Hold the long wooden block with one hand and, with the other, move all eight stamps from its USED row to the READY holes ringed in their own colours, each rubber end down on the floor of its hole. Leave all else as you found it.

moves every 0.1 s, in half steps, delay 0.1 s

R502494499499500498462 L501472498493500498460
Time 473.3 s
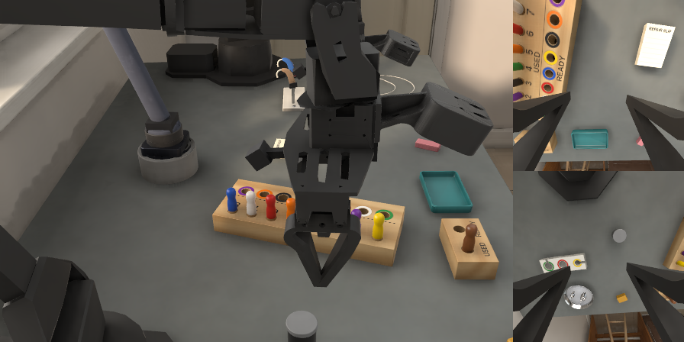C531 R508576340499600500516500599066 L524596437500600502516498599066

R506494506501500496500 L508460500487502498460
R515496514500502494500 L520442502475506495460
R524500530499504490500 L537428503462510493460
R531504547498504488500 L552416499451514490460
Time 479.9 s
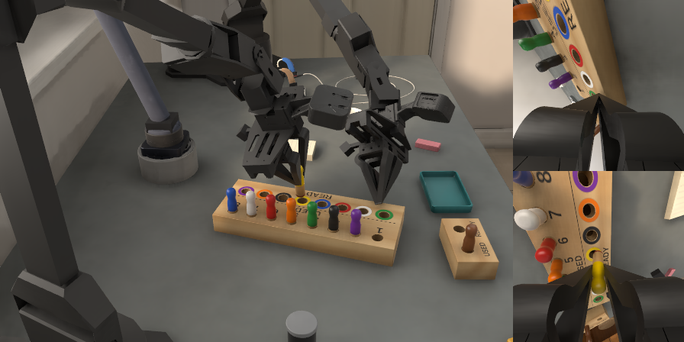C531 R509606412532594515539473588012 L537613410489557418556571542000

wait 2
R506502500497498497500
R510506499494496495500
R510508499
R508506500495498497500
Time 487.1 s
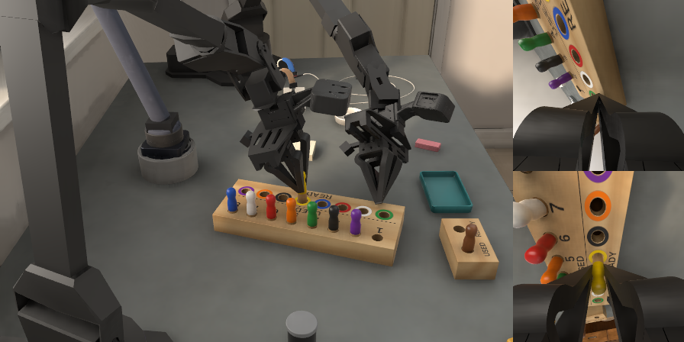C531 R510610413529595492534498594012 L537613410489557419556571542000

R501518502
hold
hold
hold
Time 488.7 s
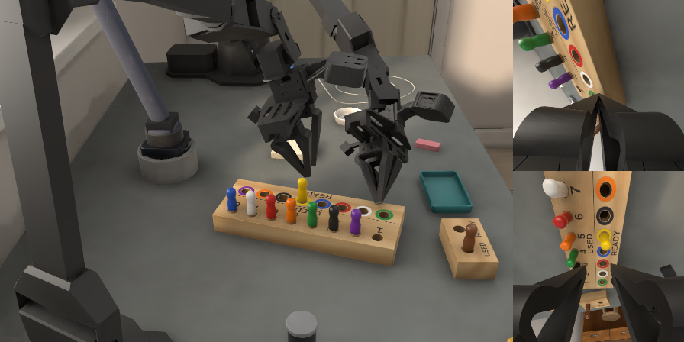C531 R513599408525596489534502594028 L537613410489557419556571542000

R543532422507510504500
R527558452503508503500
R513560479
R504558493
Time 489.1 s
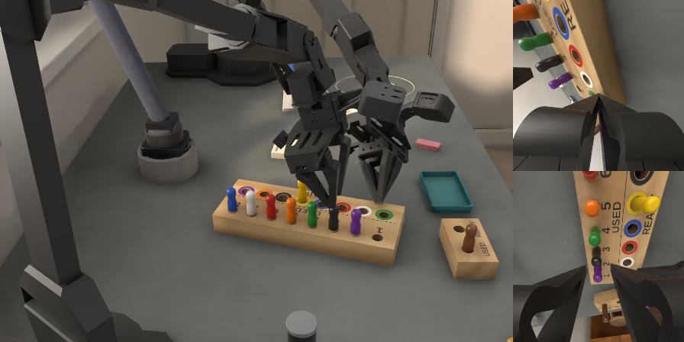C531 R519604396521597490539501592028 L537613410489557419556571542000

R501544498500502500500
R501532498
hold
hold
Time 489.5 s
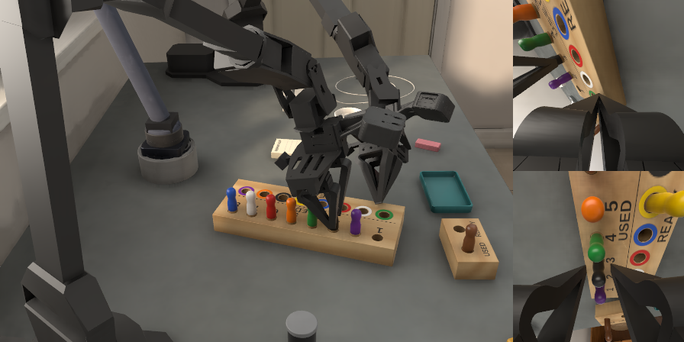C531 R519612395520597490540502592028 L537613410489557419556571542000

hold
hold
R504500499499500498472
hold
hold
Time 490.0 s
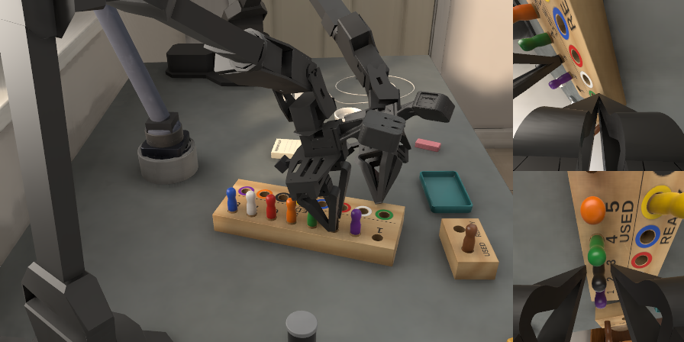C531 R519612395520597490540502592021 L537613410489557419556571542000

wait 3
R502498501
R506484506503500497500
R508470512506500494500
R508456514508498493500
R508440514
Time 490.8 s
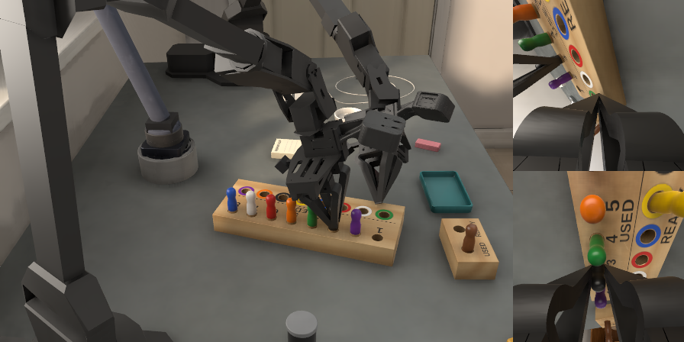C531 R519612395520597490540502592012 L537613410489557419556571542000

R508420512
R505402511
R503380510510498493500
R496362514514498492500
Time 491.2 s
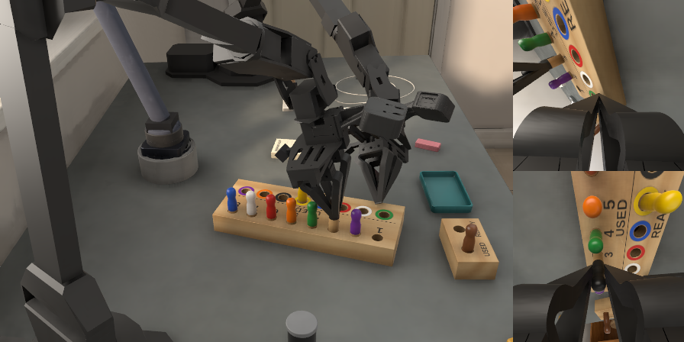C531 R519605396520597490539501592012 L537613410489557419556571542000

R473368535524498489500
R448386564531498486500
R425424590538500482500
R418464602540500480500
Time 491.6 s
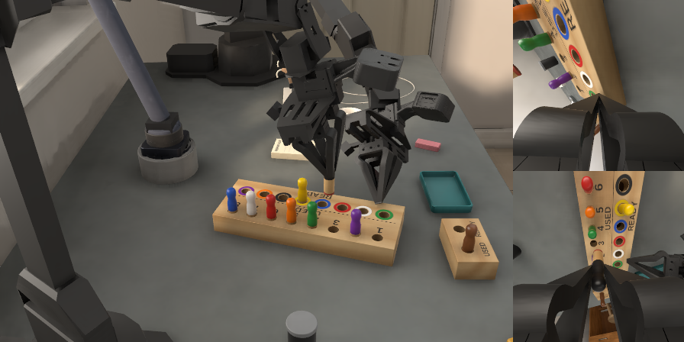C531 R516592399523597496539494592012 L537613410489557419556571542000

R433518587536498481500
R452562563525498486500
R474574537516498491500
R489574518
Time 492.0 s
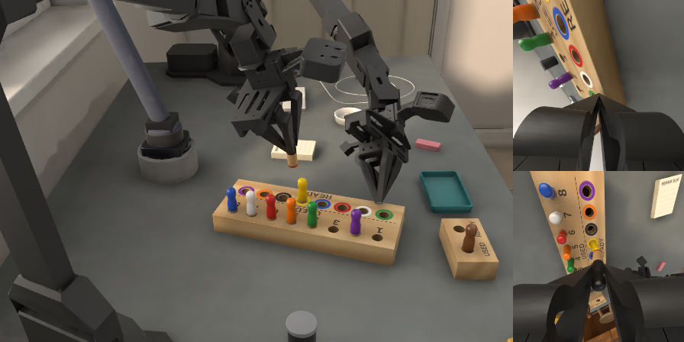C531 R505594413532594514539474589012 L537613410489557419556571542000

R496560507503498497500
R501544502
R498530499500500500500
R495522497499502502500
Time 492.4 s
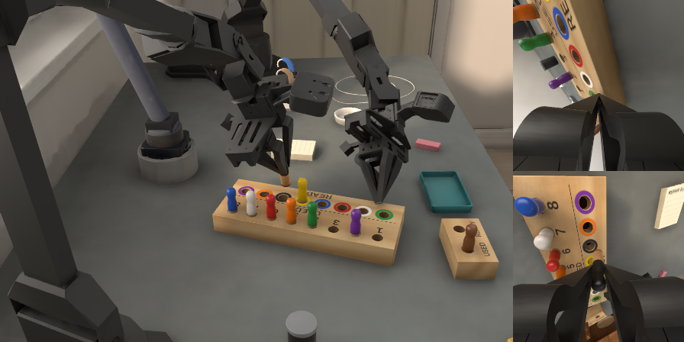C531 R504603414533593515538472588012 L537613410489557419556571542000

hold
hold
R498502501500500500500
hold
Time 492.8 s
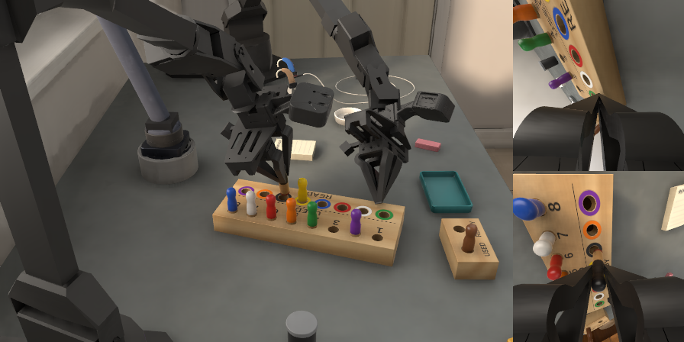C531 R504606414532594514539473588012 L537613410489557419556571542000

R499502502
R499502502501500502500
R497504505501502502500
R499506504499502502500
R501506502
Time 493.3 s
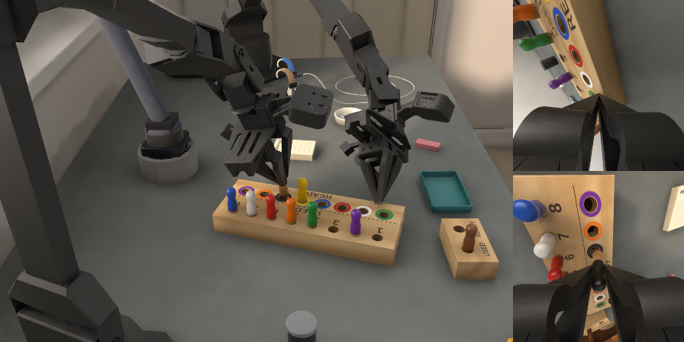C531 R503606414531594514540474588012 L537613410489557419556571542000

R502504501498500501500
R504500501498498499500
R503500503500500500500
R499500504501500502500
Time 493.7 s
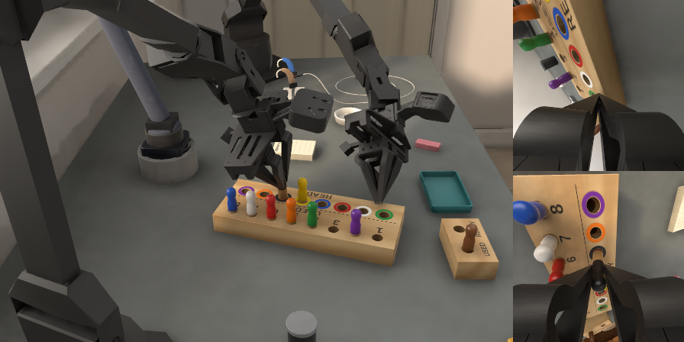C531 R503608413530594512540476588012 L537613410489557419556571542000

R502502506500500500500
R504504505
R506502505499498498500
hold
hold
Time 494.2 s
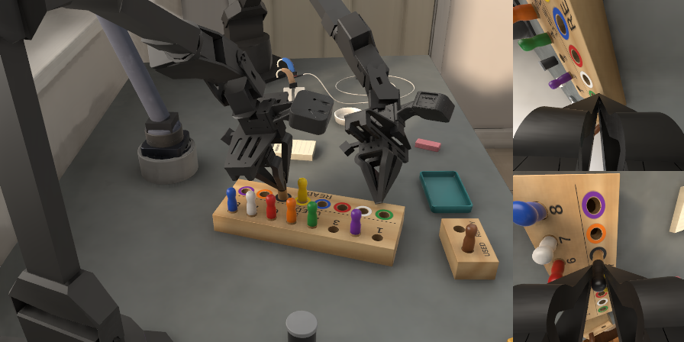C531 R503609414530595512540476588012 L537613410489557419556571542000

R504496511490498501500
R503494518480498504500
R502496520473498506500
R502498520471498507500
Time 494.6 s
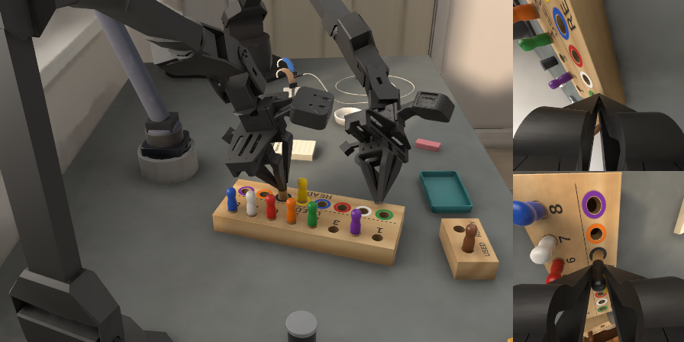C531 R503609414529596506540483590012 L537613410489557419556571542000

R502504520470498505500
R503510516474498504500
R503520510480498502500
R501524504488500502500
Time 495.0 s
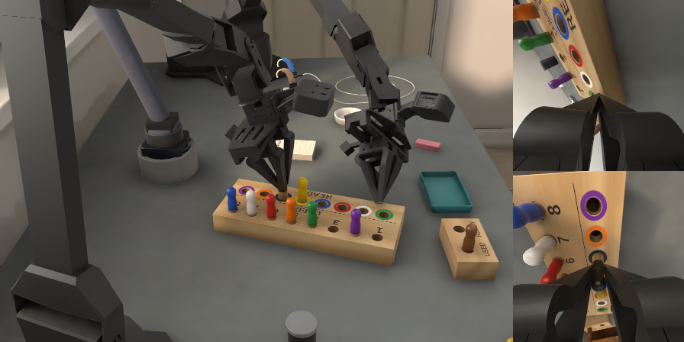C531 R503610416525596490540499592012 L537613410489557419556571542000

R501518502
R501508502
R501506502500500500500
hold
R501504502500500500516
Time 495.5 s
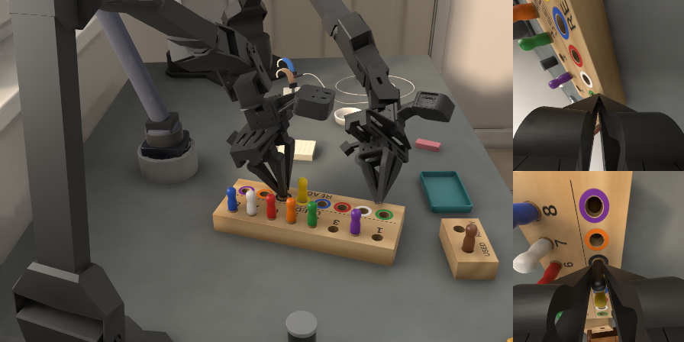C531 R503613415525596487540502592012 L537613410489557419556571542000

R502494506502500499500
R502482508505500496500
R504478507
R505474509507500496500
R504454511509500495500
R504426513511498496500
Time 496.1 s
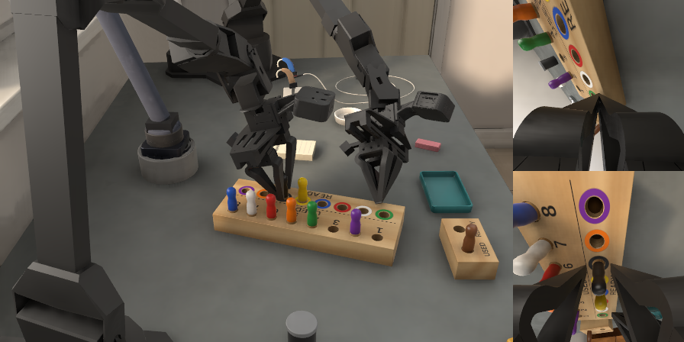C531 R503613415524596486540503592028 L537613410489557419556571542000

R507396510513498500500
R512376505516498505500
R529384487519498515500
R546404467524500524500
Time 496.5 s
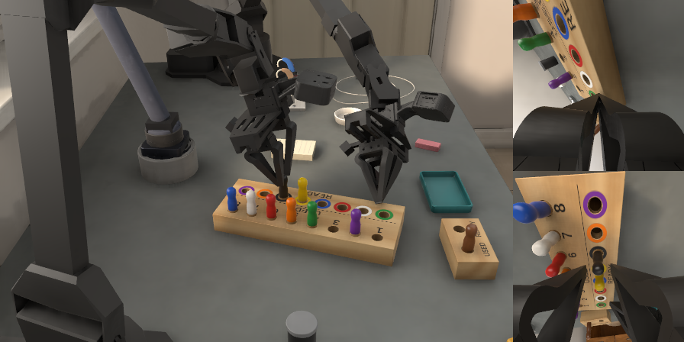C531 R503605416523597488538502592028 L537613410489557419556571542000

R563438452523500533500
R572468440522502537500
R577482437522504539500
R579490436524504539500
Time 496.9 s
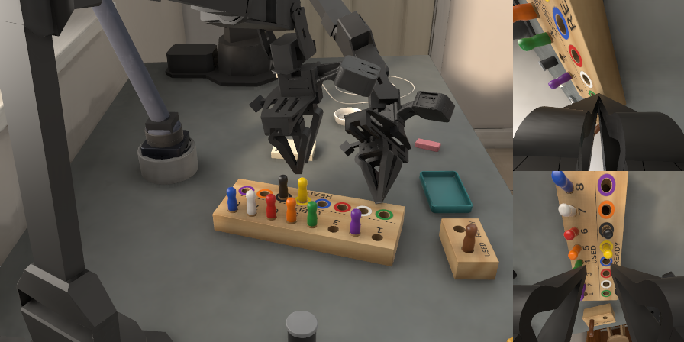C531 R512598408503600497536502593028 L537613410489557419556571542000

R579506438524504539500
R574522440522504537500
R555540454518504532500
R534554467512504526500
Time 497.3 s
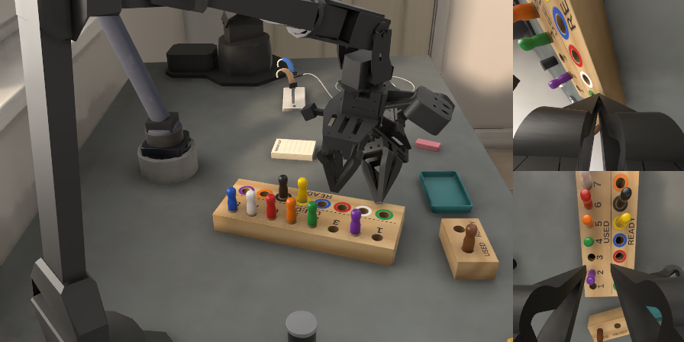C531 R521599399484598507536499593028 L537613410489557419556571542000

R518554484509504516500
R511546495
R506536500
R502528501
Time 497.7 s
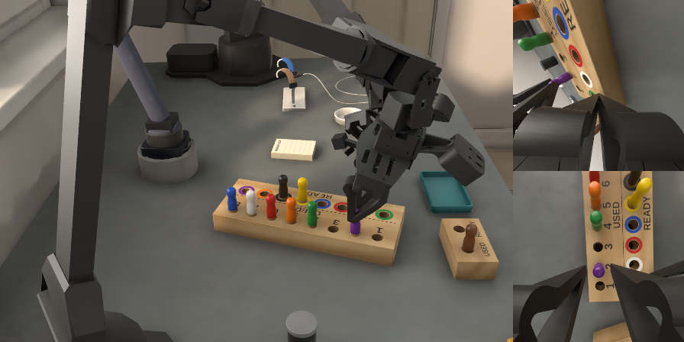C531 R525608395473595513538498592028 L537613410489557419556571542000

R502518499
hold
hold
hold
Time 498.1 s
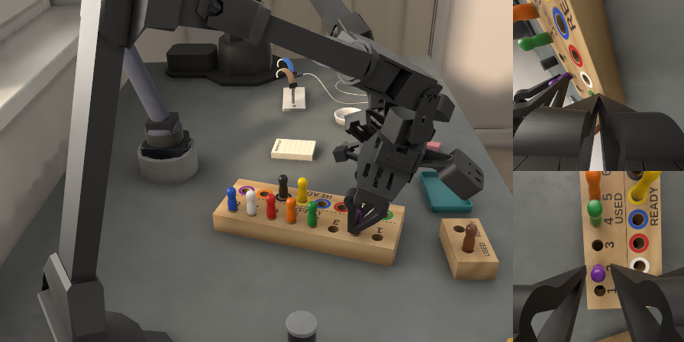C531 R526611395473595513538498592028 L537613410489557419556571542000

R501500502500500500472
hold
R501498502
hold
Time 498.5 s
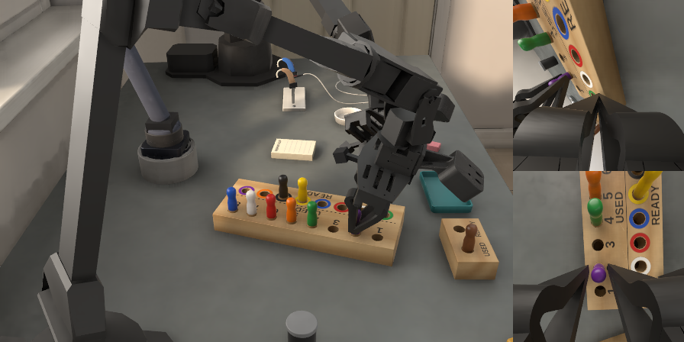C531 R525611394473595513538498592018 L537613410489557419556571542000

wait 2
R502494501501500498500
R506480506505500494500
R511464509505500490500
R513448509507500489500
R513432509
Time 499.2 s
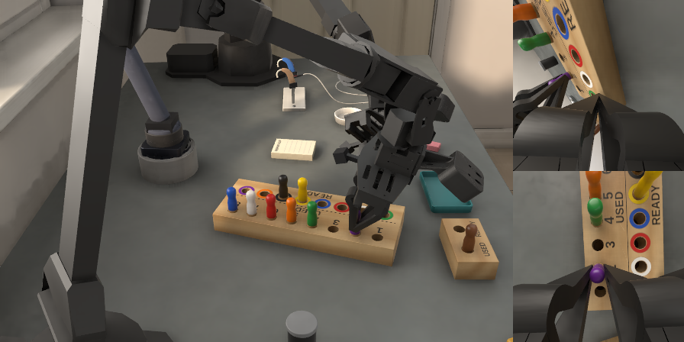C531 R525611395473595513538498592012 L537613410489557419556571542000

R511412507
R507400508507498489500
R490390516510498491500
R466386527514498490500
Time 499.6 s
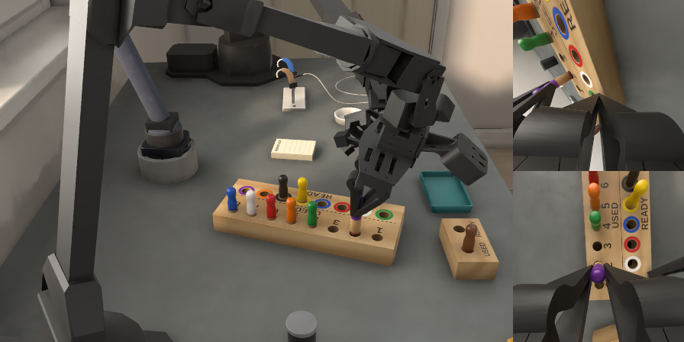C531 R526604395473595514538498593012 L537613410489557419556571542000

R437398548519500488500
R412416569525500486500
R393442581527500486500
R384462587528502487500
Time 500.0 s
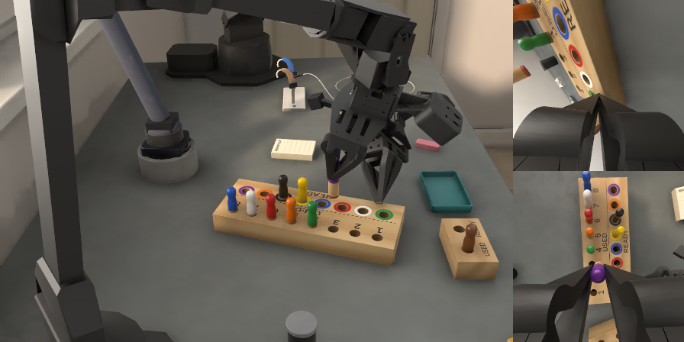C531 R514593403476595522538488592012 L537613410489557419556571542000

R381476589528502487500
R383488588528502487500
R393500581526502488500
R410512569524502489500
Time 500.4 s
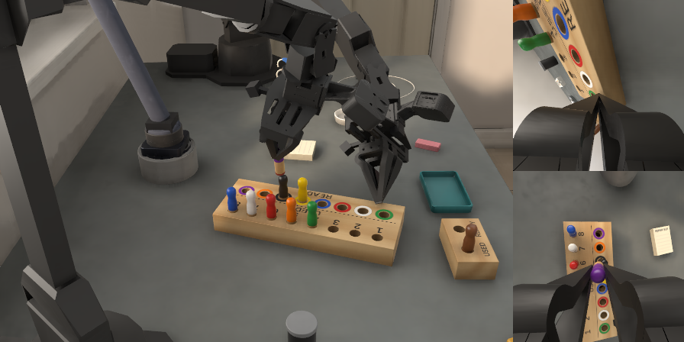C531 R499593415480593531538478590012 L537613410489557419556571542000

R434530550
R458542534511500495500
R477540520
R490536509
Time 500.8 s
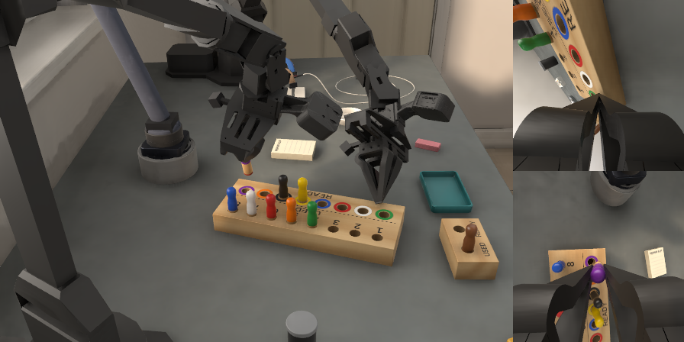C531 R489599422484591538538470588012 L537613410489557419556571542000

R494530502500500500500
R497520497498498501500
R497512497
R498506499498498501500
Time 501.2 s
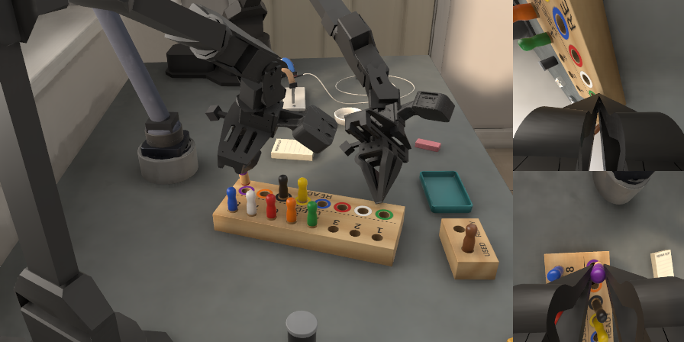C531 R488604422483591537537471588012 L537613410489557419556571542000

hold
R500500500
hold
R502502501499498498500
R506506500497498497500
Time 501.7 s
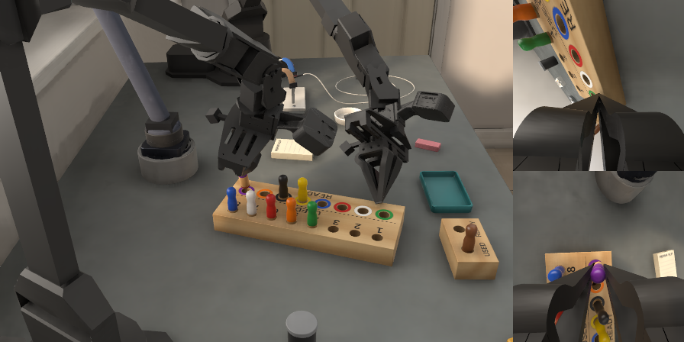C531 R488605422483592537537472588012 L537613410489557419556571542000

R506508500
R505508503498498499500
R505504503499498498500
R504502501499496498500
